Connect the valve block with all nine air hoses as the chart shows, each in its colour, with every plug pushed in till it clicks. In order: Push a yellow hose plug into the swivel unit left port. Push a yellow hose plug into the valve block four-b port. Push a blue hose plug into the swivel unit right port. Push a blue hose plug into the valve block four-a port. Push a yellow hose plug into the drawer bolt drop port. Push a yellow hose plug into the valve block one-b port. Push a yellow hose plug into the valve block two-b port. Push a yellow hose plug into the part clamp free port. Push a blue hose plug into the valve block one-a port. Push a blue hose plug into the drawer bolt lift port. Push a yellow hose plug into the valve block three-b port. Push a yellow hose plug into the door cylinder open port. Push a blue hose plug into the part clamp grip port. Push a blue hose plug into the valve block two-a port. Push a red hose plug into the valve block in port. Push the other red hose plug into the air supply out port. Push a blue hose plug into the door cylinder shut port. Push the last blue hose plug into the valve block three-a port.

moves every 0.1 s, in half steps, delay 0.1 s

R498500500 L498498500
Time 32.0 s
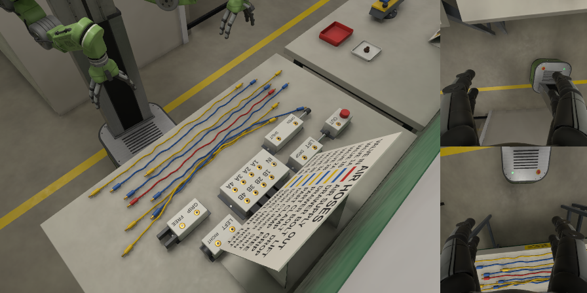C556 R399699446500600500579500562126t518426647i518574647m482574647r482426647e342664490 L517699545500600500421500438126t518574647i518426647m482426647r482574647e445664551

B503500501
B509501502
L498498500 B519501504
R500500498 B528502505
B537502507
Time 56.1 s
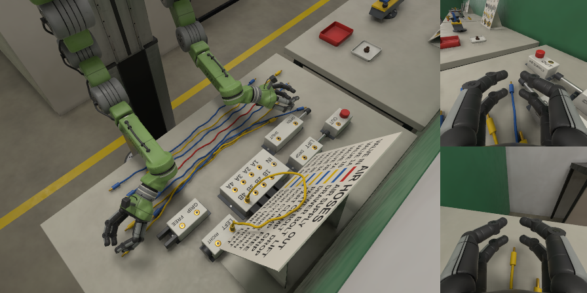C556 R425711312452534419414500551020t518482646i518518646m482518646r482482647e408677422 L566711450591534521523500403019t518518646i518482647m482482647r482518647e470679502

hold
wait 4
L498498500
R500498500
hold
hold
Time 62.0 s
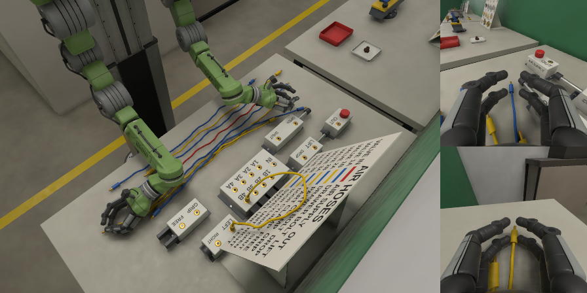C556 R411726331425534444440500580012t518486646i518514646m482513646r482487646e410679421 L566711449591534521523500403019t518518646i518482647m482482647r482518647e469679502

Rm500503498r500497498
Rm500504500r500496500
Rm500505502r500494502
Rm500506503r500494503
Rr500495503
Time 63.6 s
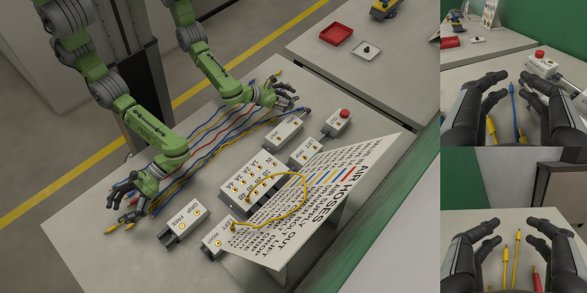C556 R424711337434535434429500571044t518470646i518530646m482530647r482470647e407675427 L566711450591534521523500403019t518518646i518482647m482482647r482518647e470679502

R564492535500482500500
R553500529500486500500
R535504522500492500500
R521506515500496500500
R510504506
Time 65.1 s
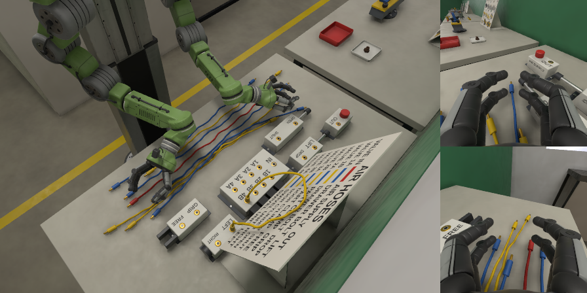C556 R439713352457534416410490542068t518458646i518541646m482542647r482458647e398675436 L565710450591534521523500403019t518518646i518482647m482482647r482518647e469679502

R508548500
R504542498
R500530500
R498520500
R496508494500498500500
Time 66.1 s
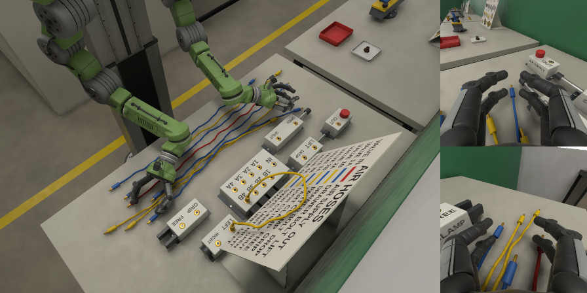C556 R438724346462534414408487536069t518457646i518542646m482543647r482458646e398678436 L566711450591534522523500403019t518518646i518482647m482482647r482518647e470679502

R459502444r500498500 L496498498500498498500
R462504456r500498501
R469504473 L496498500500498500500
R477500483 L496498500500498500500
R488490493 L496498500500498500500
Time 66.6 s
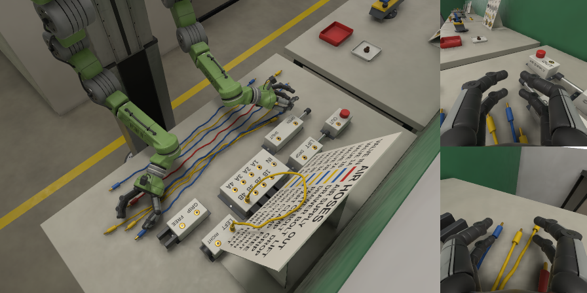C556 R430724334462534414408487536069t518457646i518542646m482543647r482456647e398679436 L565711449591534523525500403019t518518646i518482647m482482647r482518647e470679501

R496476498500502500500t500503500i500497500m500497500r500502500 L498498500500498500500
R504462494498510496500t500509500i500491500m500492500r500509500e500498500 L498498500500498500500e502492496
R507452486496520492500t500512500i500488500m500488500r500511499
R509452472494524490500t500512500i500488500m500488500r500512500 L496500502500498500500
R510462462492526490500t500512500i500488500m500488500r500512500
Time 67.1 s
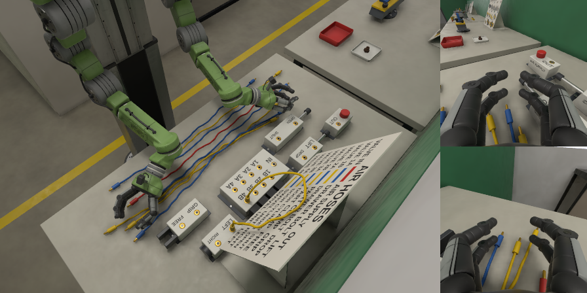C556 R430716332456534417411491544052t518467646i518534646m482534647r482464647e399679434 L565711449591534525526500403019t518518646i518482647m482482647r482518647e470678500

R508474460494522490500t500512500i500488500m500488500r500512500
R504484464496516492500t500510500i500489500m500488500r500512500
R501490474496510494500t500505500i500495500m500495500r500505500
R501494484498506496500t500503500i500496500m500495500r500505500
R498496494498504498500t500502499i500496499m500496499r500504499
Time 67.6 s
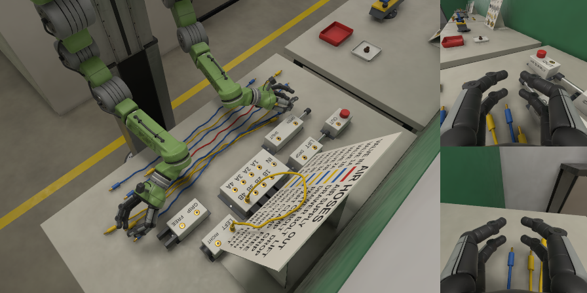C556 R431711323446534423418500557024t518481646i518520647m482520647r482478647e409677424 L565711449591534525527500404019t518518646i518482647m482482647r482518647e470678500

R498498498t500508497i500488496m500488496r500512496
Rt500501500i500499500m500498500r500502500
R500498500t500505499i500493498m500493498r500507498
Rt500496502i500505502m500505502r500496502
hold
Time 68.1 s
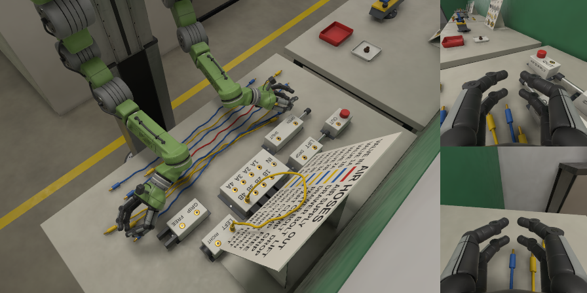C556 R431711322445534424419500558012t518486645i518513645m482513645r482486645e410677423 L564711449591534525527500404019t518518646i518482647m482482647r482518647e470678500

R502502504 L496502502500498500500
R511516513500494500500m500503501 L482518497500486500500
R523532523500490500500 L468536492500474500500
R523548521500488500500 L470548491500468500500
R515556515500488500500 L480554493498470500500
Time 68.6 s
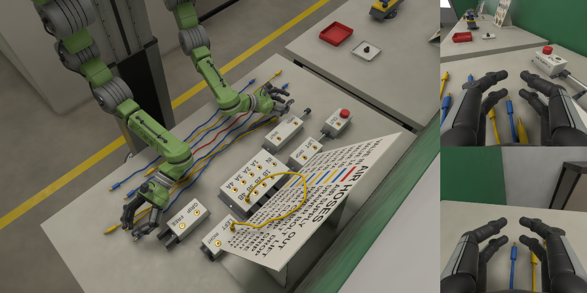C556 R434715325449534421416500555019t518482647i518518646m482518647r482482646e410678424 L560716449587534536538500407019t518518646i518482647m482482647r482518647e472679496

R506550508 L490550498498482500500
R502540504 L494542502
R500524502 L496526504
R498514504 L498512502500500502500
R500506504 L500508502
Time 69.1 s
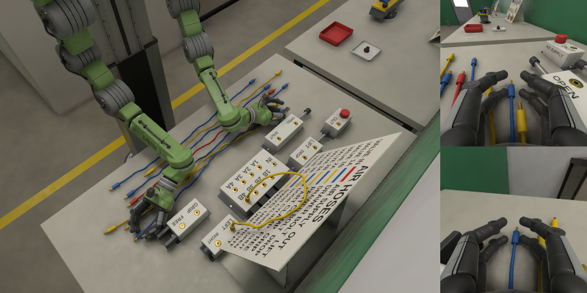C556 R436726326452534419414500551020t518482647i518518646m482518647r482482646e410681425 L558726448583534545548500412019t518518646i518482647m482482647r482518647e476680487

R500504502 L500506502
L500504502
hold
Rt500503500i500498500m500497500r500503500 Lt500498500i500503500m500503500r500497500
Rt500505500i500496500m500494500r500505500 Lt500495500i500505500m500505500r500494500
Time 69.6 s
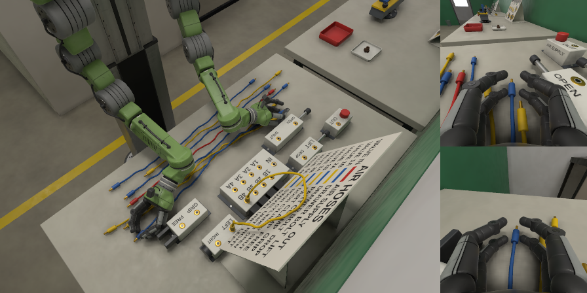C556 R436726326452534419414500551020t518482647i518518646m482518647r482482646e411681425 L558727448582534545548500412019t518518646i518482647m482483647r482518647e476680486

Rt500505500 Li500505500m500506500
Rt500505500i500496500m500494499r500505500 Lt500495500i500505500m500506500r500494500
Rt500505500i500496500m500493499r500505500 Lt500495500i500505500m500507499r500493499
Rt500505500i500496500m500493499r500505500 Lt500495500i500505500m500502499r500498499
Rt500505500i500496500m500498499r500500499 Lt500495500i500506500
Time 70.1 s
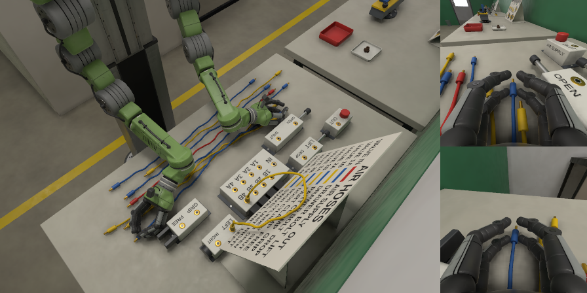C556 R436726326452534419414500551007t518490647i518512646m482515648r482487647e411681424 L558727448582534545548500412005t518511646i518489647m482486648r482513648e476680486

Rt500505500i500496500r500500499 Lt500495500i500506500
Ri500496500 Lt500495500i500506499
Ri500495500 Lt500495500i500506500
Rt500495500i500501500m500494499r500504500 Lt500503499i500497499m500505499r500496499
Rm500493499 Lt500504499m500506499r500496500
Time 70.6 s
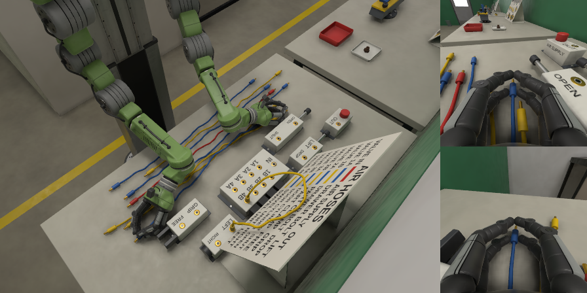C556 R436726326452534419414500551000t518494647i518508647m482515647r482487647e411681424 L558727448582534545548500412000t518506648i518493648m482486647r482513647e476680486

Rm500492499r500505500 Lm500507499r500495499
Rt500499500 Lm500507499r500495499
Rm500492498r500506499 Lm500508498r500494499
Rm500491497 Lm500508498
Rm500490497r500507498 Lm500509497r500493498
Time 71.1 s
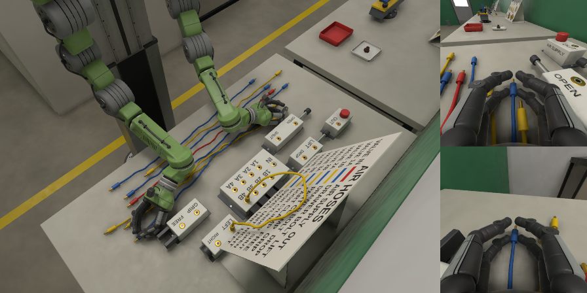C556 R436726326452534419414500551004t518490647i518510647m482514648r482487648e411681425 L558727448582534545548500412003t518510646i518490646m482487648r482513648e476680486

hold
Rm500489496r500508497 Lm500510496r500492497
R500500500m500489496 L502500502m500511496
R504486498m500488495r500509496 L502486496r500491497
R510468494502502498500 L505468488498498502500m500511496r500491496
R521442489512508491500m500487495 L509444480494490508500m500512495
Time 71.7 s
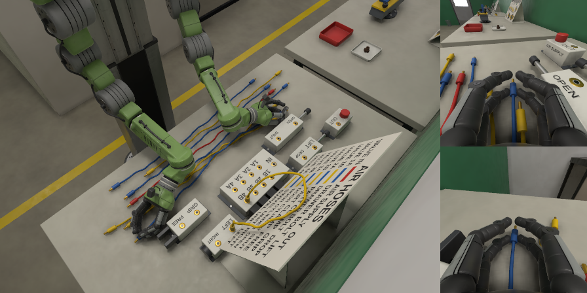C556 R437725326452534419414500551004t518490647i518510647m482513648r482487648e411681424 L559725447582534545548500412003t518510646i518490647m482487648r482513648e476680486

R525428485521518485500m500487495r500510496 L511428476489482516500r500490496
R529420479525522481500m500487494r500510496 L513422473487478519500m500513495r500490496
R529428477527524481500m500487494r500511495 L519426473485476519500
R527430473527524479500m500486494r500512495 L519430477485474519500m500514494r500489495
R523430473525524479500m500486494 L519430479485474519500m500514494
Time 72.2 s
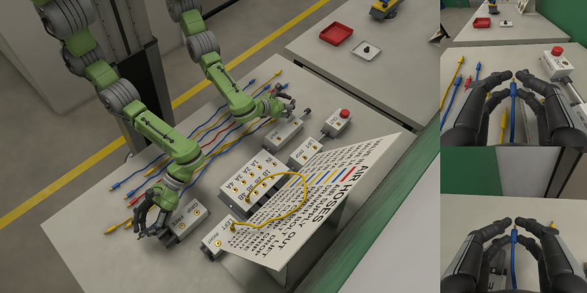C556 R443708321447555436423500564004t518490647i518510647m482512647r482487647e419672416 L562708441569550553561500421003t518510646i518490647m482488647r482513648e482672477

R521428475523524477500r500513495 L519428481483476519500
R521430475523524477500r500514495e543414430 L519430483481476517500m500515494r500487494e527468473
R521432473521524475500m500485493r500514494 L519432483479474517500
R523434471521524475500r500515494 L521434481481474517500r500486494
R525436471519524473500 L523434481481474517500m500516493
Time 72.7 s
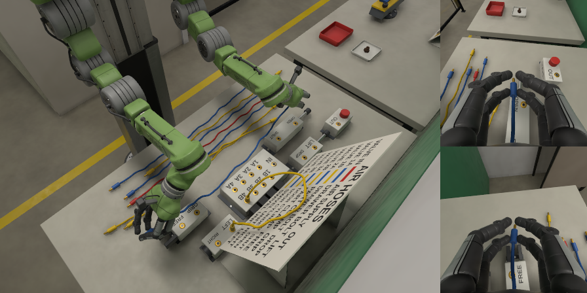C556 R449692315449576460439501579004t518490647i518510647m482512647r482487647e430654399 L566692436547568556577500436003t518510646i518490647m482488647r482513647e493660466

R525438469517526473500m500484493r500516494 L521438481479476515500r500485494
R525440471515526473500 L519438483477474513500
R523440473515526473500m500484492r500517493e517434433 L517440485475474513500r500484494
R523440475513524471500m500483492 L517442485475474511500m500517493
R525444473511524471500r500518493e506468464 L519444483473474511500r500483493e545418488
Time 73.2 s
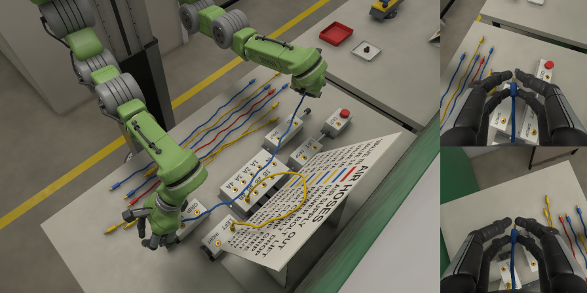C556 R457677307462591483458500591004t518490647i518510647m482512647r482487647e436635382 L571677430525583550590500455003t518510646i518490647m482488647r482513647e505640458

R527448473509526470500r500518492e506486466 L517448483473474511500e542422492
R527452473509528470500 L515450483474474509500m500518492e540434496
R529454475509528470500m500482492r500519492 L511454478474474507500r500482492e534446498
R529454479507526470500 L503454472472472507500
R531464485503526470500r500520492 L492462466472472505500m500519492r500481492
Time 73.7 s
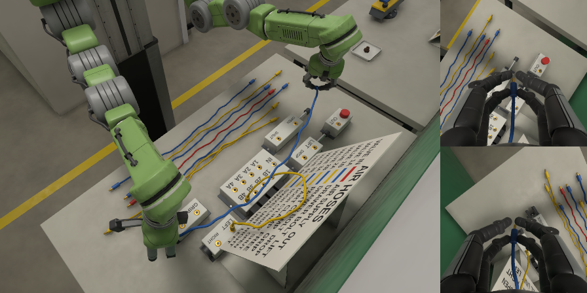C556 R465665300484599497481500598004t518490647i518510647m482512647r482488647e437624368 L575665424508594534597500478003t518510646i518490647m482488647r482513647e515622457

R533466490501528470500m500481491r500520491 L484466459470472503500
R536472494501528472500 L472472451470472503500m500519491
R538476498499528472500m500480491r500521491 L465476444470472501500r500480491
R540486502497528472500 L453484436472472499500m500520491
R540494508497528474500m500480490r500521490 L443492429472472499500r500479491
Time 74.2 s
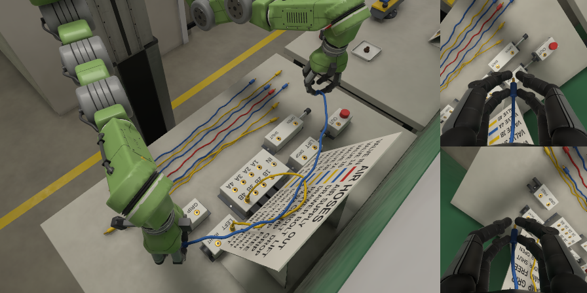C556 R475658297508600499505500600004t518490647i518510647m482512647r482488647e436618363 L569657410500599511600499503003t518510646i518490647m482488647r482512647e516617457

R539500512497528476500m500479490 L434500423472472499500
R539506516497528478500r500522490 L428506423472472497500m500520490r500478490
R535514520495526480500 L421514424474474495500m500521490
R531518523495524482500m500478490 L421520426476476495500e453548486
R529526525495522484500m500478489r500523489 L421528428478478495500r500477490
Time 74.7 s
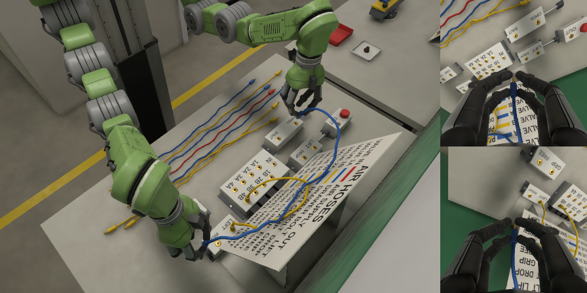C556 R486660299526596492529500596004t518490647i518510647m482512647r482488647e436631365 L551659389504599488596499527003t518510646i518490647m482488647r482512647e508631452

R527530527495520486500 L419532430478478493500r500477489
R523540531495520488500m500477489 L419542436480480493500m500522489
R519544531496520490500 L419546440482480493500r500476489
R514552533496518492500m500477488r500524488 L421554444484482493500
R510558535496516494500m500476488 L420560450484482491500m500523489r500476488e446556497
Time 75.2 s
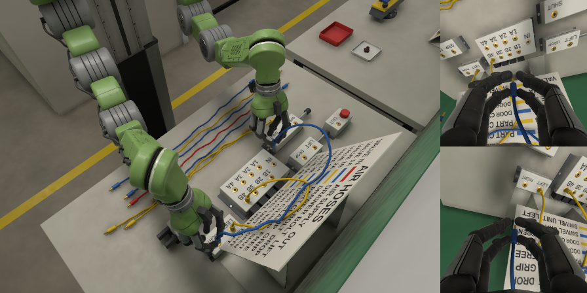C556 R493669305534592482546500589004t518490647i518510647m482512647r482488647e436649372 L530669371513596474590500544003t518510646i518490647m482488647r482512647e495646449

R506568538496516494500 L424568458486484493500r500475488
R502574538496516494500r500525488 L425574468486484493500m500523488
R496582540498514496500 L433584479488486493500
R490586538498512498500m500475487r500525487 L438588489490488494500m500524488r500474487
R488578533498508498500 L452580500492492496500
